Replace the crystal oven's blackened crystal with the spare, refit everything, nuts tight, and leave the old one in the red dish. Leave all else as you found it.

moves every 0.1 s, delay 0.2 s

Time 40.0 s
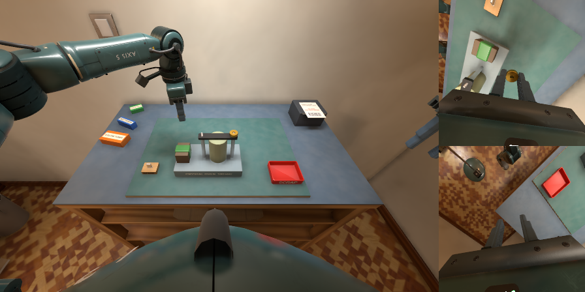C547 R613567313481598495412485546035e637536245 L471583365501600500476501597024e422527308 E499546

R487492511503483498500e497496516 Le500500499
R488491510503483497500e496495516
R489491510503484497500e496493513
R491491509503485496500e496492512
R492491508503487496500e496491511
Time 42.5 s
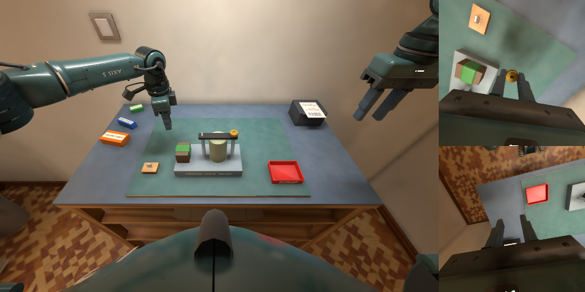C547 R585558329500600500400500505035e628523271 L455595367501600499476501597024e413533305 E499546

R447512511500535501500 L470535504
R448512511500535501500 L481529503
R448513511500535501500 L491522502
R448513511500535500500 L498515501
R448513510500535500500 L500509500
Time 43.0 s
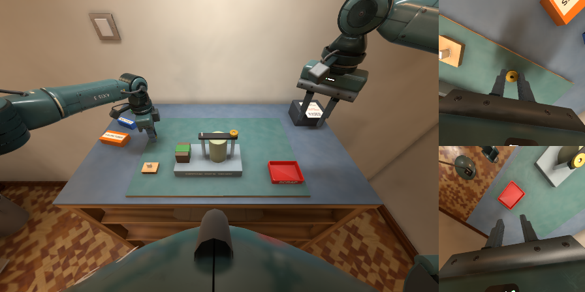C547 R557565335501600499423501563035e615518288 L437613369501600499476501597024e408541302 E499546

R448512510501535500500e460492525 L500504500
R448512511501535500500
R450512511500533500500
R455512509500530501500
R468511506501521501500
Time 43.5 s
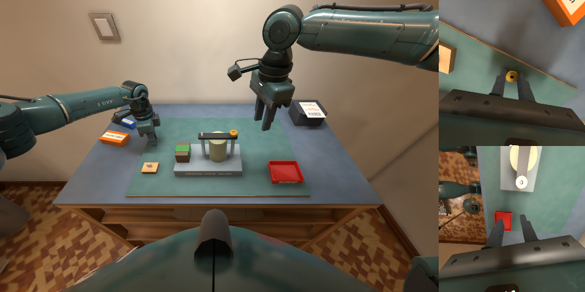C547 R529571340501600500476501597035e594515303 L436617369500600500476500597024e409544303 E499546

R481510504501512500500
R492508502500506500500
R498505501
hold
hold
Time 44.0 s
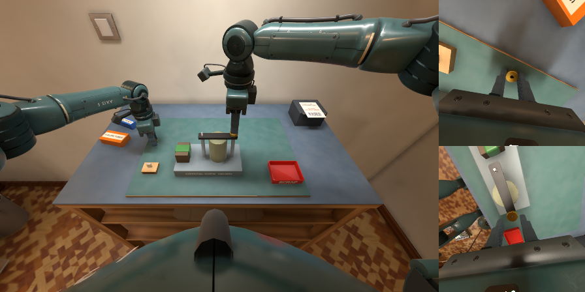C547 R514577343501600499511501599035e580517309 L437617369500600500476500597024e409544303 E499546

R500500500
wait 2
R500507501500503500500 L500501500500501500511
R500514501500507500500
R500514500500507500500 L500500500500500500500
R500509499500505500465 L500498500
